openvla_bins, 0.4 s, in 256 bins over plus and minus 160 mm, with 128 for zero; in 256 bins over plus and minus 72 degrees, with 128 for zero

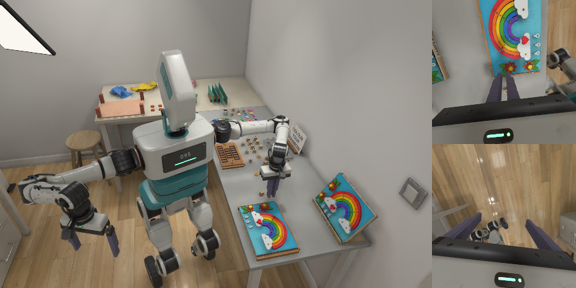R -399 349 917, -2 80 59, -99 -11 12, 128. L 258 236 1291, -2 81 59, -98 11 -19, 12. Base. Camera 1064, 2 -81 -59

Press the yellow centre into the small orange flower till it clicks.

128 128 128 128 128 128 255 181 88 118 128 128 128 184 128 128 128
